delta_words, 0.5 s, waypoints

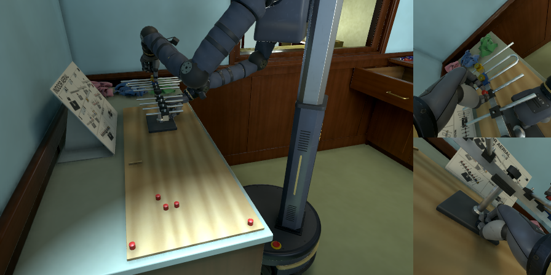R -178 508 1151, -34 93 -11, -90 -36 -25, 0, tips 34 67 99, 20 42 63, 5 40 64, -10 37 58, -22 37 54. L -234 333 1217, 0 100 0, 28 0 -96, 2, tips 16 -34 125, 16 -59 125, 7 -44 66, -10 -42 58, -21 -40 53. Base. Camera 1298, 0 46 89, 100 1 0

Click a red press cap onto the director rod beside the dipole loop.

R right 3 down 15 away 4 tipaway 1 tipright 1t498490508i500499501m500500500r500500500l500500501 L left 2 down 8 tipaway 0 close 2t500495499i501505498m500500500r500500499l500500500 B500500500
